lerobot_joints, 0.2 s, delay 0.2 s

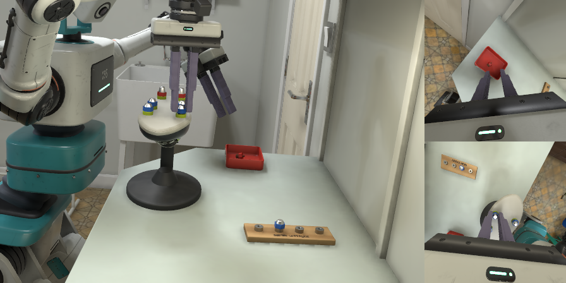R joints 153 42 -119 105 -44 97 127, 357 -205 224, 1 0 -100, -96 -28 -1, 17. L joints 118 52 -90 128 90 -84 -52, 441 158 140, 50 -11 -86, 65 -61 45, 30. Torso joints 296. Base. Camera 461 -1227 450, -3 96 -28, 100 6 8
{"right_j1.pos": 153.1, "right_j2.pos": 42.0, "right_j3.pos": -119.3, "right_j4.pos": 104.9, "right_j5.pos": -44.1, "right_j6.pos": 96.6, "right_j7.pos": 127.1, "right_grip.pos": 13, "left_j1.pos": 118.0, "left_j2.pos": 51.7, "left_j3.pos": -89.7, "left_j4.pos": 127.9, "left_j5.pos": 89.8, "left_j6.pos": -83.8, "left_j7.pos": -51.5, "left_grip.pos": 23, "t1.pos": 296.3, "forward.pos": 0.0, "left.pos": 0.0, "turn_left.pos": 0.0}

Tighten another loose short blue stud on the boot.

{"right_j1.pos": 154.2, "right_j2.pos": 41.6, "right_j3.pos": -120.8, "right_j4.pos": 104.7, "right_j5.pos": -43.2, "right_j6.pos": 96.2, "right_j7.pos": 141.6, "right_grip.pos": 9, "left_j1.pos": 118.1, "left_j2.pos": 51.7, "left_j3.pos": -89.6, "left_j4.pos": 127.9, "left_j5.pos": 89.8, "left_j6.pos": -83.9, "left_j7.pos": -51.5, "left_grip.pos": 23, "t1.pos": 296.1, "forward.pos": -0.1, "left.pos": 0.1, "turn_left.pos": 0.0}
